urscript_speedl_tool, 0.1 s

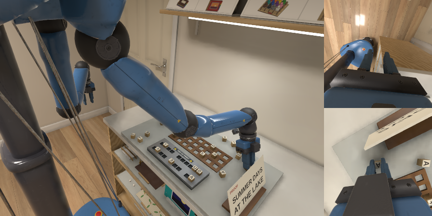R 412 616 581, 16 93 -33, -91 0 -42, 19. L -442 582 1038, 0 100 0, 75 0 66, 34. Base. Camera 1502, 2 51 86, 100 -4 0

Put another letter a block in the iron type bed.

speedl(in_tool([0.000, 0.000, -0.105, 0.06, 0.00, -0.12]), a=5) # right
rq_move(255) # right
speedl(in_tool([0.000, 0.000, 0.000, 0.00, 0.00, 0.00]), a=5) # left
rq_move(163) # left
set_base([0.000, 0.000, 0.00])
